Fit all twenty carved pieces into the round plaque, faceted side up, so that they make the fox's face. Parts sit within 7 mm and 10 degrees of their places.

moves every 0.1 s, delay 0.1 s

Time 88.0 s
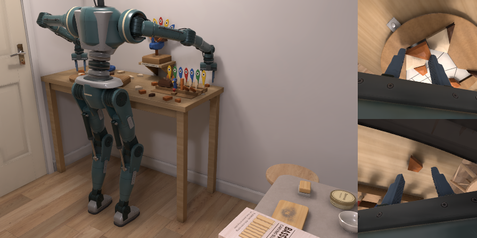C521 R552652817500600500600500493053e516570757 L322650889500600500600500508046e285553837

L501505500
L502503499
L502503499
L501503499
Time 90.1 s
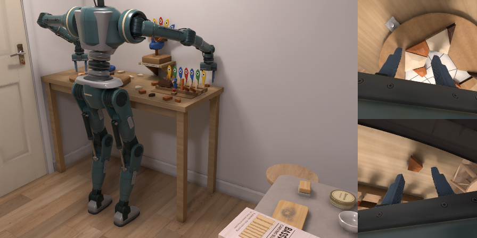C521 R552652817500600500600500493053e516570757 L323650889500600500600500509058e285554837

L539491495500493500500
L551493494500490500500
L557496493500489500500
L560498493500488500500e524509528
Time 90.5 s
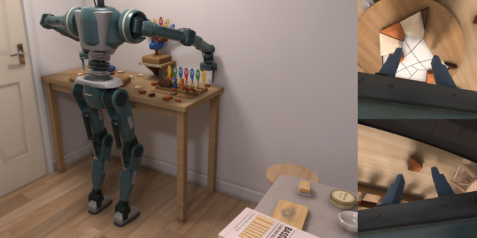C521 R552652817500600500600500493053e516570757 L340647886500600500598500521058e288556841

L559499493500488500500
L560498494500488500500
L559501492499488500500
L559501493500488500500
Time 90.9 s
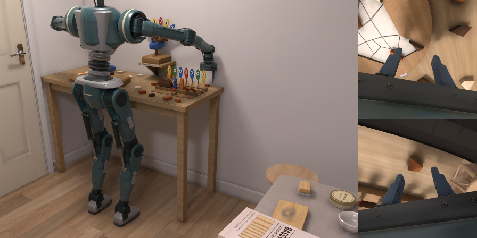C521 R552652817500600500600500493053e516570757 L366646883500600500593500537058e300560853

L559502493500490500500
L560502492500492499500e546510522
L559504492500495499500e549509519
L558505493500497500500
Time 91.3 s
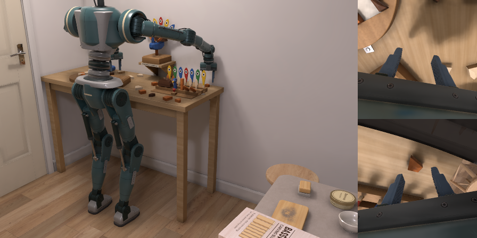C521 R552652817500600500600500493053e516570757 L391647880500600500587500549058e319566864

L553507494
L544508495
L531509496
L518510498
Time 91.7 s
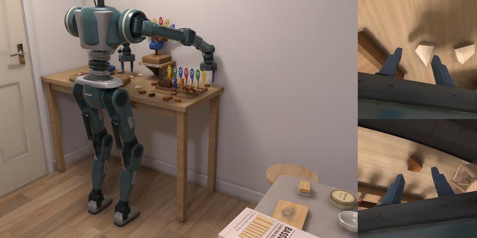C521 R552652817500600500600500493053e516570757 L412650877499600500586501551058e339570868

L508508499
L502504500
hold
hold
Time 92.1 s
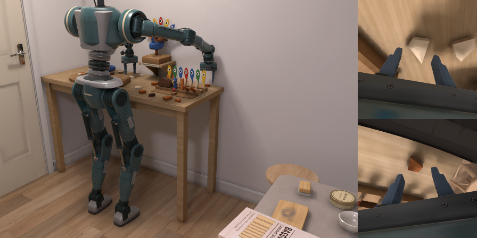C521 R552652817500600500600500493053e515570758 L415653877500600500586500551058e344572868

hold
L499504500500501500500
L499508501
L499511501
L499511501
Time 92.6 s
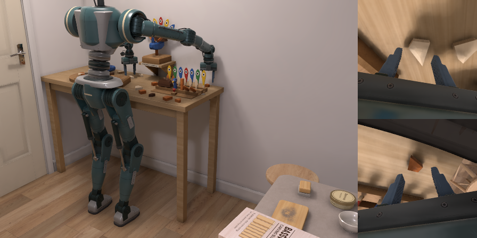C521 R552652817500600500600500493053e515570758 L415655877500600500587500550058e344573868

L499508500
L500505500
hold
L500500500500500500477
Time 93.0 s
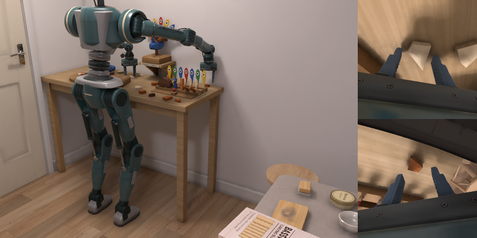C521 R552652817500600500600500493053e515570758 L415658877500600500587500550058e345575868

hold
hold
L500500500
hold
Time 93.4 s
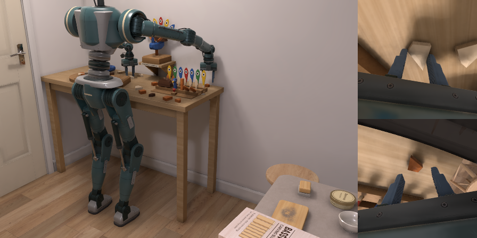C521 R552652817500600500600500493053e516570757 L415658877500600500587500550038e345575868

hold
L500499500
L499493500500501500500
L497484500500502500500
L486475499500507500500
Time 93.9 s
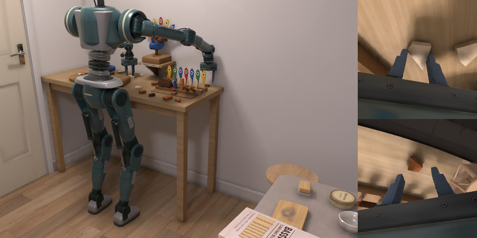C521 R552652817500600500600500493053e516570757 L414656877500600500587500549037e344574868

L472472497500514500500
L457475497500521500500
L447480496500526500500e448479491
L442486496499528500500
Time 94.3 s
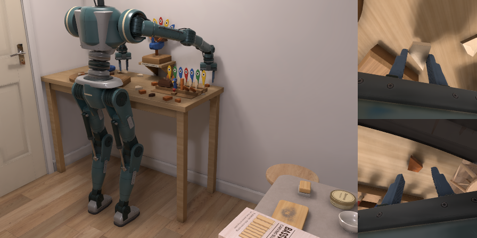C521 R552652817500600500600500493053e515570758 L401645876500600501596500527037e332568867

L442490495499529500500
L441494495500529500500
L440496495500530500500
L440498495500530500500
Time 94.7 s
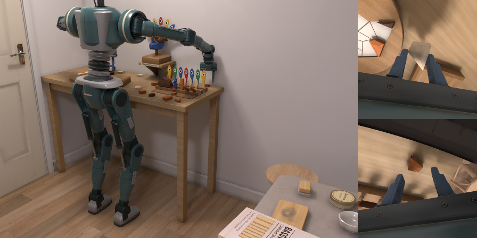C521 R552652817500600500600500493053e516570757 L376641874500600500599500486037e309561859

L440499496500529501500
L440500496500524501500
L440500496500518500500
L442502495500510500500
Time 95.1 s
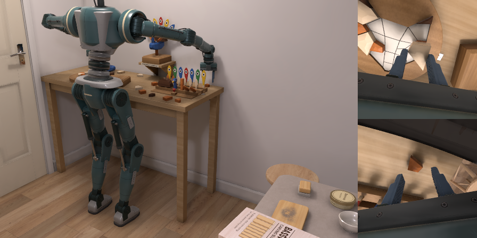C521 R552652817500600500600500493053e516570757 L350641873500600500587500450037e290556843

L444504496
L451508497
L461511497e490496480
L476512498
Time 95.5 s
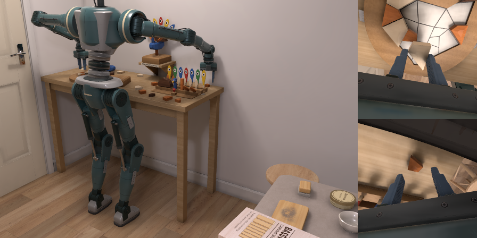C521 R552652817500600500600500493053e516570757 L328643871500600500584500445037e280550828

L489510500
L496507500
hold
hold
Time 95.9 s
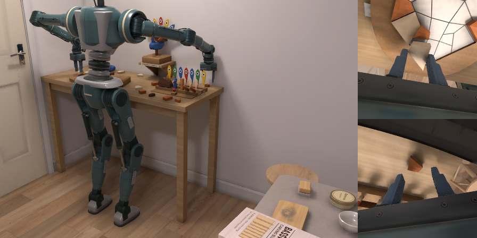C521 R552652817500600500600500493053e516570757 L323647871500600500584500445037e279550825

hold
L501501500
L501503500
L500505500
L500506500500501500500
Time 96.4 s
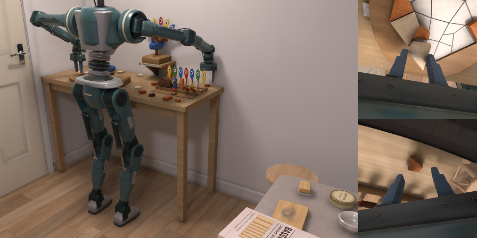C521 R552652817500600500600500493053e516570757 L323648871500600500584500445037e279550826

L500506500
L499506500
L499506500
L500506500
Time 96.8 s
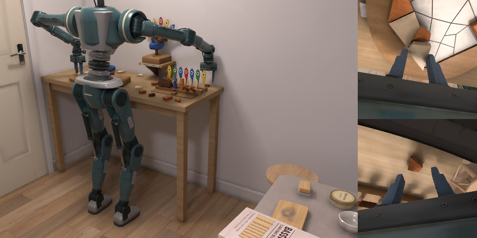C521 R552652817500600500600500493053e516570757 L323650871500600500583500444037e279551827

L501506500
L500506500
L499505500
hold
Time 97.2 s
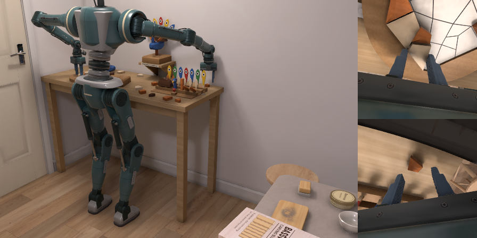C521 R552652817500600500600500493053e516570757 L323653871500600500583500444037e280551829

L499501500
hold
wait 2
L500500500500500500508
hold
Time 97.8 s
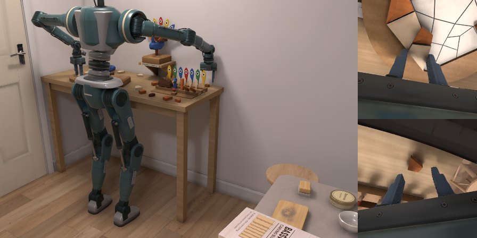C521 R552652817500600500600500493053e516570757 L322653871500600500583500444037e280551829

hold
hold
L500499500
L500496500
L500493500
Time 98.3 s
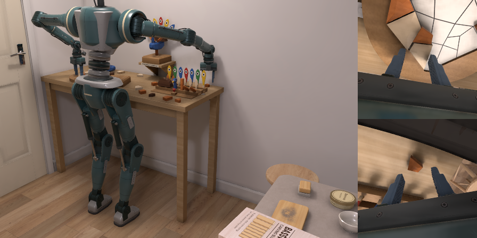C521 R552652817500600500600500493053e516570757 L322653871500600500583500444045e280551829

L500491500
L506489499500501500500
L518485497500503500500
L532483493500506500500
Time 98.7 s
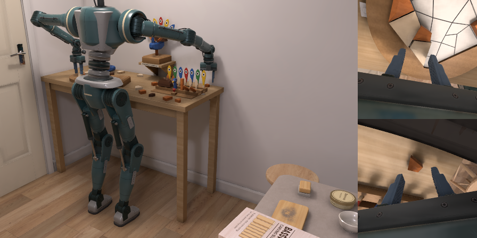C521 R552652817500600500600500493053e516570757 L323650871500600500583500444045e279550827

L545486488499509500500
L553490483500511500510
L555494479500511500500
L553496475500511500500
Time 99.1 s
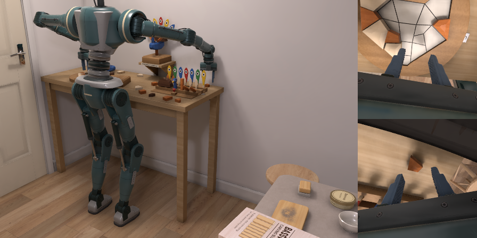C521 R552652817500600500600500493053e516570757 L341644866500600500576500435050e283552833

L551498472500512500500
L549499467500512499500e531513534
L546500463499512499500
L543500461499512500500
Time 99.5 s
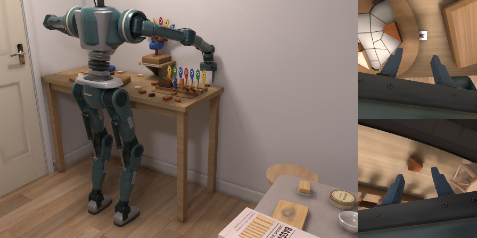C521 R552652817500600500600500493053e516570757 L363643854500600500563500423055e293558847

L540502456499512500500
L536502454500509499500
L532504451500505499500e552523524
L528506450500503500500e557528519
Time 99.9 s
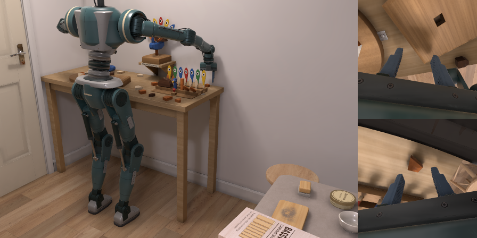C521 R552652817500600500600500493053e516570757 L380643835500600500550500413055e312566860

L525508449e559534511
L520511453e553535502
L515515460e543533496
L510516472e528525494
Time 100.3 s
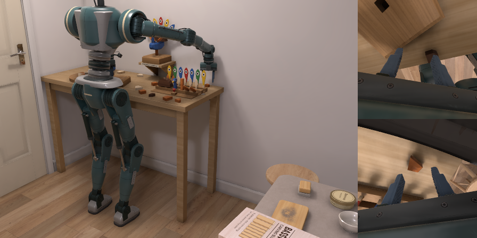C521 R552652817500600500600500493053e516570757 L390647814500600501547501412055e336579865

L505514484e514516495
L501509494
L500504498
hold
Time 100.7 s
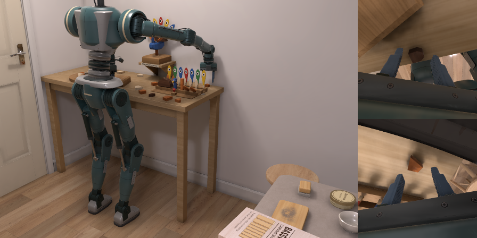C521 R552652817500600500600500493053e516570757 L393652806500600501547501412055e344587863

hold
hold
L499506500
L498512500500499500500
L498516500
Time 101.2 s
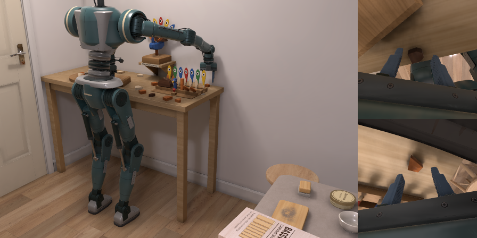C521 R552652817500600500600500493053e516570757 L393653806500600500547500412055e344587862

L499515500
L499511500
L500506500500500500477
L500503500
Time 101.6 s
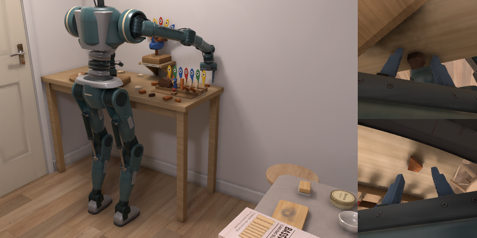C521 R552652817500600500600500493053e516570757 L392659806500600500548500412055e343590861

L500501500
hold
L500498500
L500492500
